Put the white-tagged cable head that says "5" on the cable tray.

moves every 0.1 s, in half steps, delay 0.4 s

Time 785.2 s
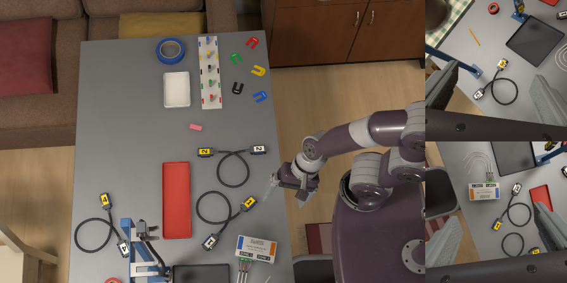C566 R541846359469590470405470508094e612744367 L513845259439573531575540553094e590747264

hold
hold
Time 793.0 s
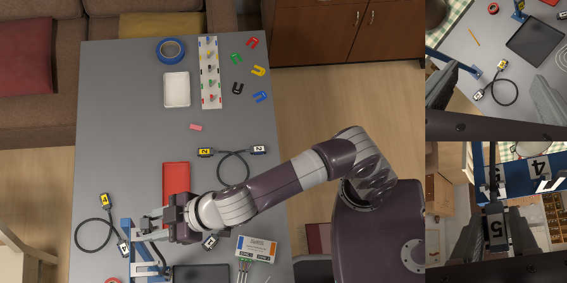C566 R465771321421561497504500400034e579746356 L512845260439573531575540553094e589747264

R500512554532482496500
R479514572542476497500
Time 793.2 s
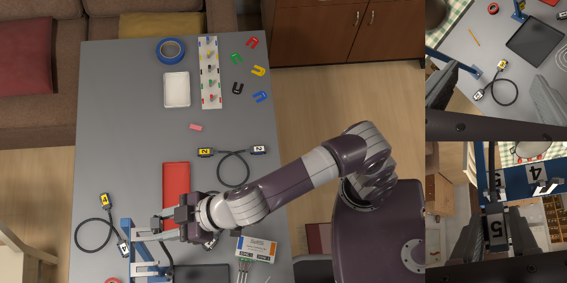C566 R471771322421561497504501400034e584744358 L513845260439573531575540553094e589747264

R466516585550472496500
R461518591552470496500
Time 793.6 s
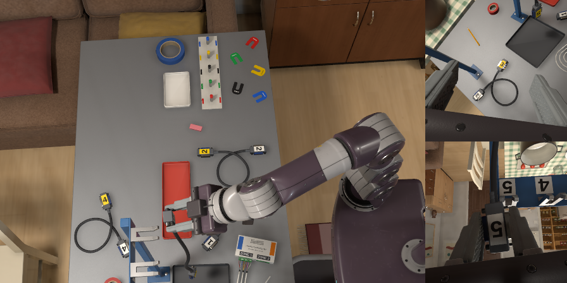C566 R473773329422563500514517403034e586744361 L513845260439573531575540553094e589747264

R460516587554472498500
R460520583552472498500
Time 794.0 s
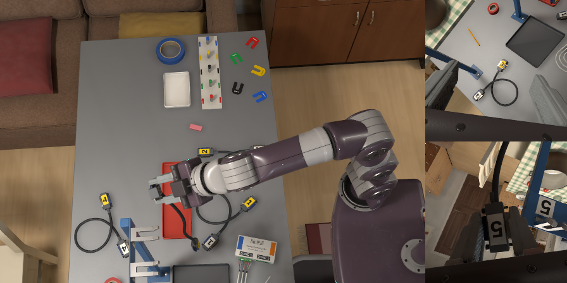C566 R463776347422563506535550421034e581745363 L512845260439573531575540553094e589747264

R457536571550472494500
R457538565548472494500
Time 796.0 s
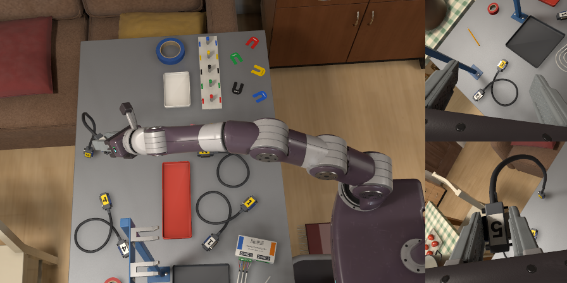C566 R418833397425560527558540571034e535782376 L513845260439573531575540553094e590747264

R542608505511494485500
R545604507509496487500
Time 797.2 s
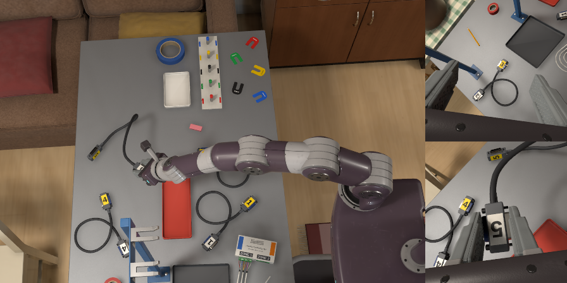C566 R436899403442576530555509583034e530813379 L512845260439573531575540553094e590747264

R585610504501496490500
R581600504501496490500
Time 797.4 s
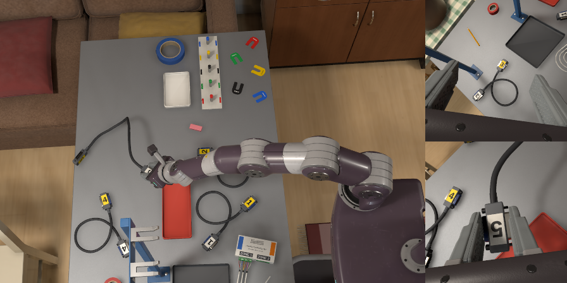C566 R441910404444577530554506584034e531820380 L513845260439573531575540553094e590747264

R572582503
R562564499501498492500
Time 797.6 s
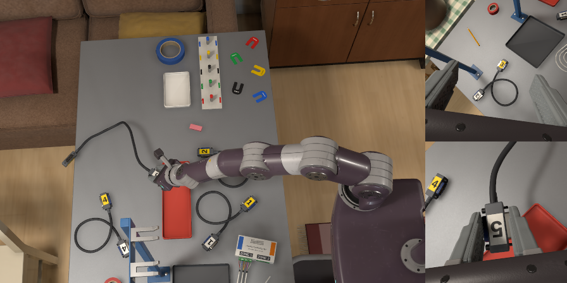C566 R446920405446578531553504585034e533828381 L513845260439573531575540553094e590747264

R556544494
hold
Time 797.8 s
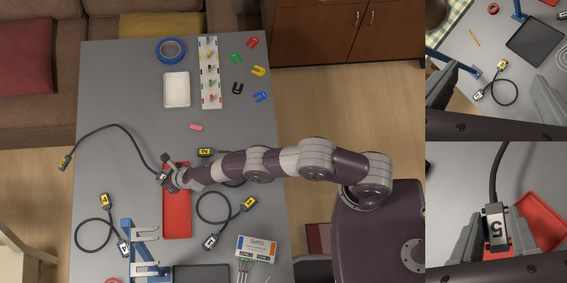C566 R450929406447579531552502585034e535835381 L513845260439573531575540553094e590747264

hold
hold
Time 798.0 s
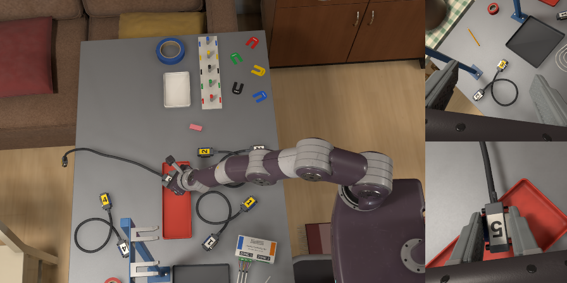C566 R452935408447579531551501586034e537840382 L512845260439573531575540553094e590747264

R552526492
hold
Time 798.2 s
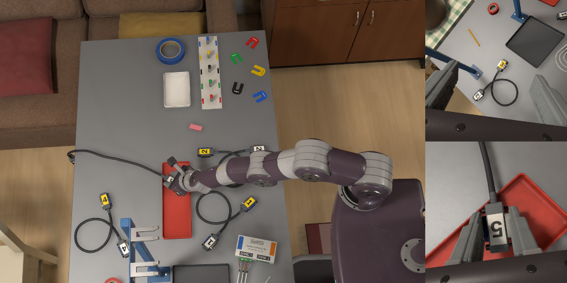C566 R453937408447579531551500586034e537840382 L512845260439573531575540553094e590747264

R553528490
R555528490
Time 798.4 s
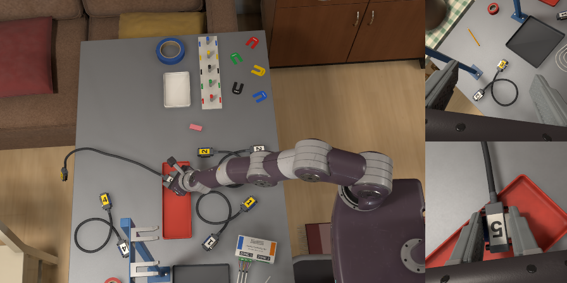C566 R452936408447579531551500586034e537840382 L513845260439573531575540553094e590747264

hold
R553528490
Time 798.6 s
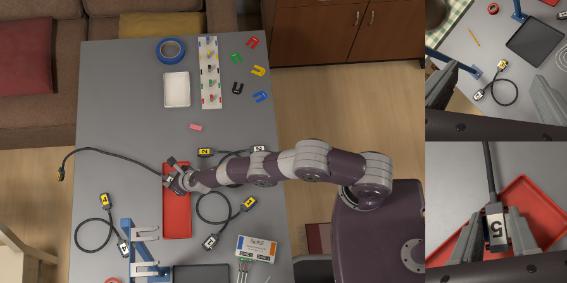C566 R453936408447579531551500586034e537840382 L513845260439573531575540553094e590747264

hold
R551526490
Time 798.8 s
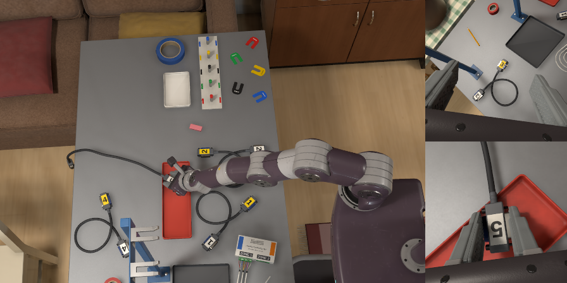C566 R453937408447579531551500586034e537841382 L512845260439573531575540553094e590747264

hold
hold
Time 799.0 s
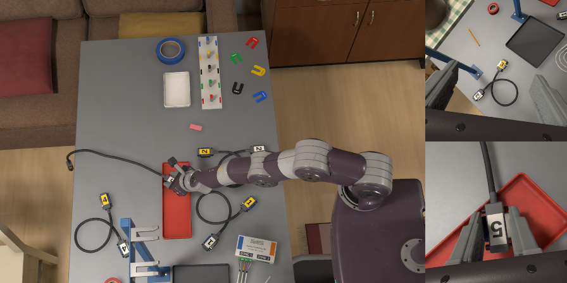C566 R453937408447579531551500586034e537841382 L513845260439573531575540553094e590747264

hold
hold
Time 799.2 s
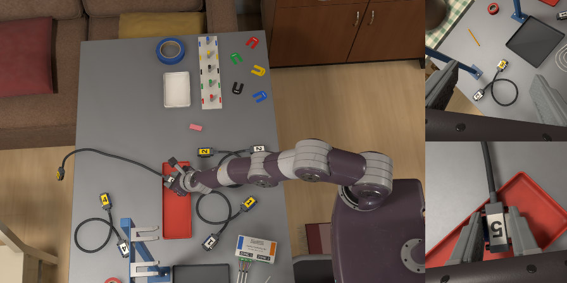C566 R453937408447579531551500586034e537841382 L513845260439573531575540553094e590747264

hold
hold
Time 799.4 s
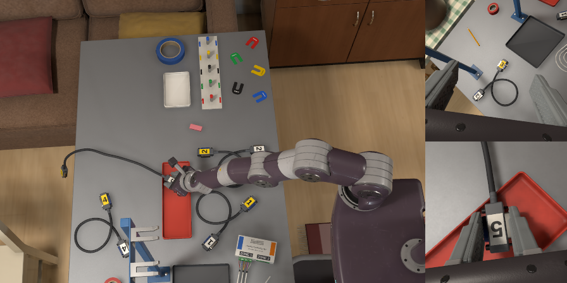C566 R453937408447579531551500586034e537841382 L512845260439573531575540553094e590747264

hold
hold
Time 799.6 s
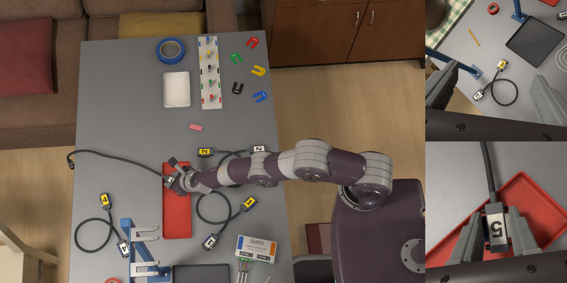C566 R453937408447579531551500586034e537841382 L513845260439573531575540553094e590747264

hold
hold
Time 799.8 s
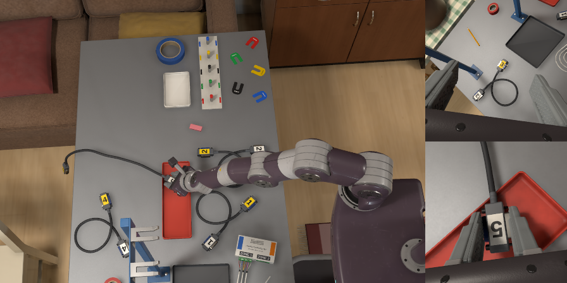C566 R453937408447579531551500586034e537841382 L512845260439573531575540553094e590747264

hold
hold
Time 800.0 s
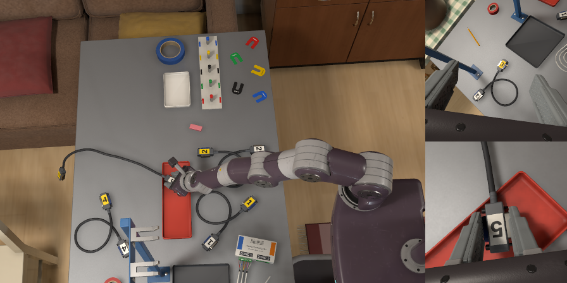C566 R453937408447579531551500586034e537841382 L512845260439573531575540553094e590747264

hold
R551526490
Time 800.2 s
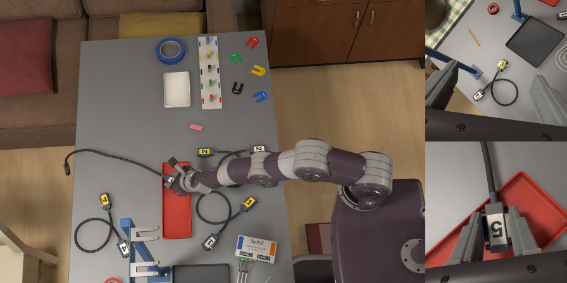C566 R453937408447579531551500586034e537841382 L512845260439573531575540553094e590747264

hold
hold
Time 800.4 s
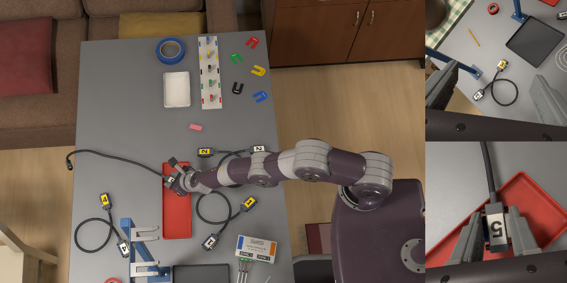C566 R453937408447579531551500586034e537841382 L512845260439573531575540553094e590747264

hold
hold
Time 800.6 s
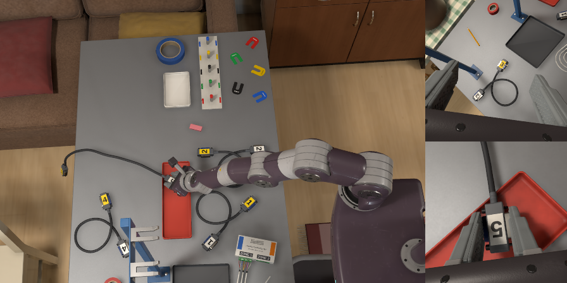C566 R453937408447579531551500586034e537841382 L512845260439573531575540553094e590747264

hold
hold
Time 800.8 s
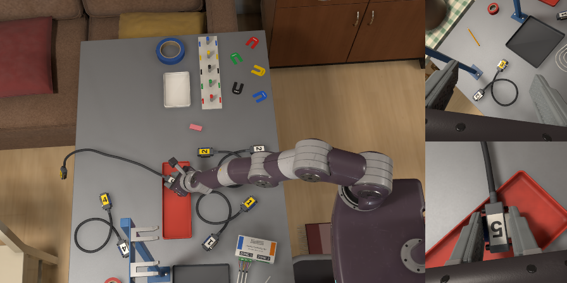C566 R454937407447579531551500586034e537841381 L512845260439573531575540553094e590747264

hold
hold
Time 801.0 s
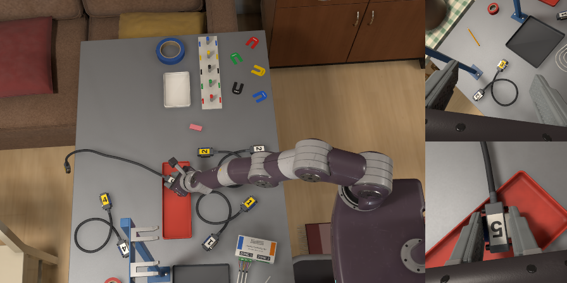C566 R454937407447579531551500586034e537841381 L512845260439573531575540553094e590747264

hold
hold
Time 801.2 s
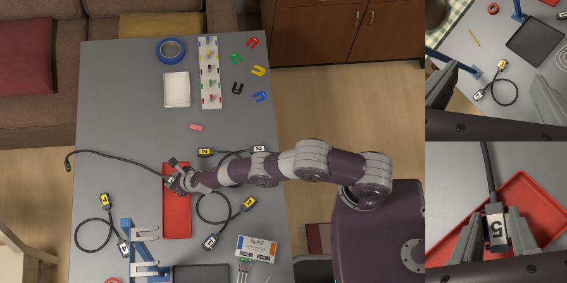C566 R454937407447579531551500586034e537841381 L512845260439573531575540553094e590747264

hold
hold
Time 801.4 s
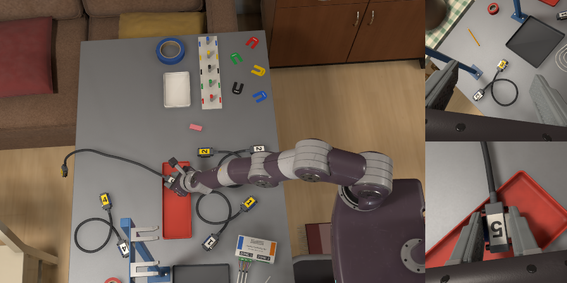C566 R454937407447579531551500586034e537841381 L512845260439573531575540553094e590747264

hold
hold
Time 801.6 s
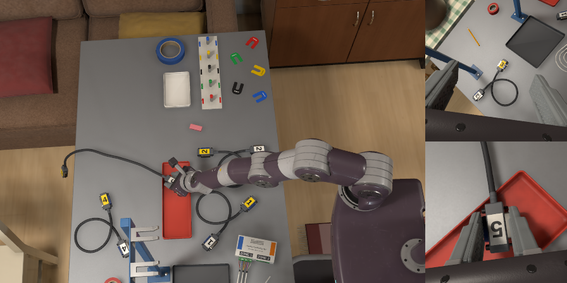C566 R454937407447579531551500586034e537841381 L512845260439573531575540553094e590747264

hold
hold
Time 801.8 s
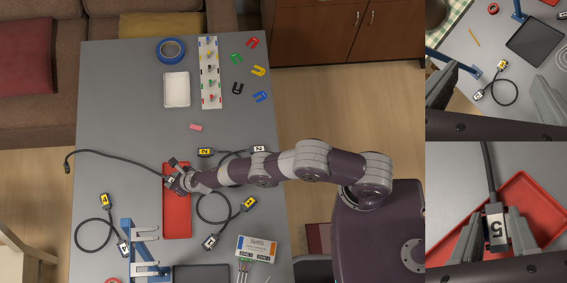C566 R454937407447579531551500586034e537841381 L512845260439573531575540553094e590747264

hold
hold
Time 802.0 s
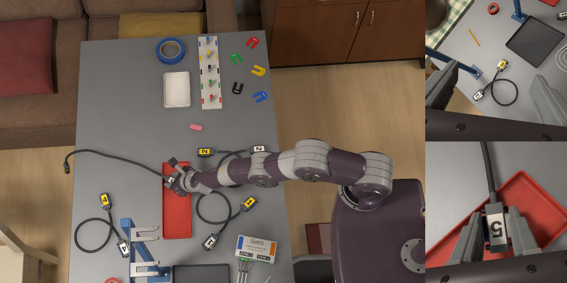C566 R454937407447579531551500586034e537841381 L512845260439573531575540553094e590747264

hold
hold
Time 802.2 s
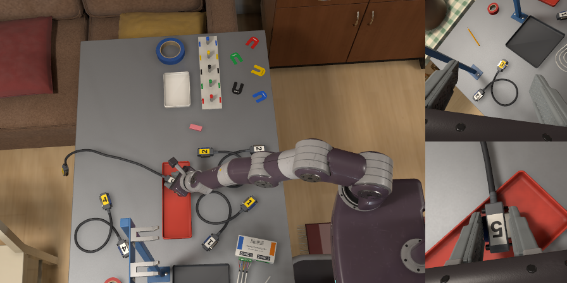C566 R454937407447579531551500586034e537841381 L512845260439573531575540553094e590747264

hold
R550512500499502492500
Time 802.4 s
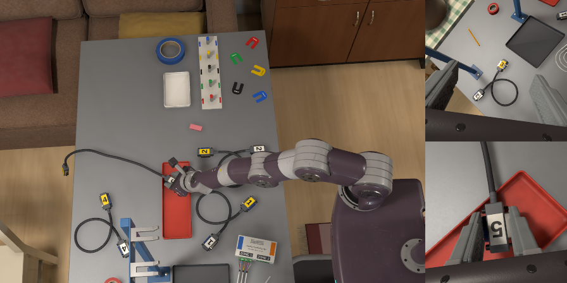C566 R454937407447579531551500586034e537841381 L512845260439573531575540553094e590747264

R551496508500504494500
R554480518500506494500
